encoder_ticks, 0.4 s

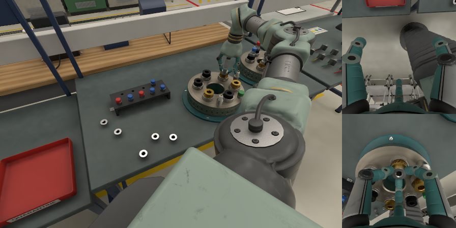R joints 72 90 -77 52 -119 103 -55, 274 -778 119, 1 0 -100, -96 27 -1, 24, tips 0 -21 145, 17 12 145, -16 9 145. L joints 117 34 -78 117 -103 128 -47, 355 128 364, 0 0 -100, 0 -100 0, 142, tips 0 82 147, 71 -41 147, -71 -41 147. Torso joints 418. Base. Head -53 49. Camera 71 -62 584, 40 -53 -75, -80 -60 0
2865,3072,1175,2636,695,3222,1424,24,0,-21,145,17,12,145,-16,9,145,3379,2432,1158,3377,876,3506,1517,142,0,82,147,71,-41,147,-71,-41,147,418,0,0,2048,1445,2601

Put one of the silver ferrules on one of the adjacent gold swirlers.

2872,3076,1183,2646,676,3241,1423,28,0,-24,145,19,13,145,-18,10,145,3379,2433,1158,3377,876,3507,1516,142,0,82,147,71,-41,147,-71,-41,147,418,0,0,2048,1445,2602
